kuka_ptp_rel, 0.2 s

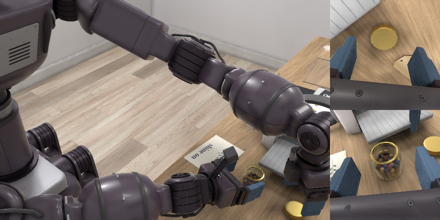R joints 79 12 -56 60 103 -15 125, 755 233 64, 34 91 -23, 94 -35 1, 83. L joints 88 34 -36 36 55 -88 59, 878 272 59, 2 0 -100, 72 -69 2, 78. Torso joints 140. Camera 970 -317 658, -52 63 -58, 77 63 0

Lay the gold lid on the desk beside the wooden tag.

R: PTP_REL {A1 7.26, A2 8.86, A3 -12.46, A4 9.54, A5 -5.11, A6 7.95, A7 19.72}
R: GRIP(93.5)
L: PTP_REL {A1 3.36, A2 0.86, A3 0.34, A4 -0.46, A5 0.41, A6 -3.22, A7 -0.31}
L: GRIP(94.0)
